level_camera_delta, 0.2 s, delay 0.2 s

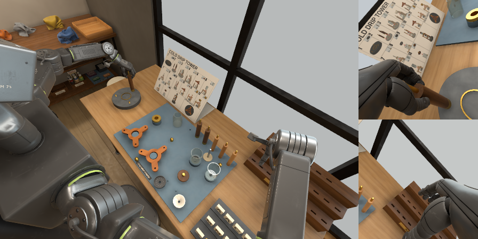R 306 485 254, 0 100 0, 66 0 76, 81, tips 13 -10 103, 18 89 104, 3 90 105, -11 90 102, -24 88 86. L -300 672 873, -2 100 1, -100 -2 -7, 18, tips 14 -25 104, 20 -56 105, 5 -55 105, -8 -35 47, -18 -35 43. Base. Camera 820, 2 78 62, 100 -3 0

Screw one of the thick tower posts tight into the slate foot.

R500500500500500500500 L501500499499534499485t499482494i499509497m500509496r500499499l500500499 B500500500
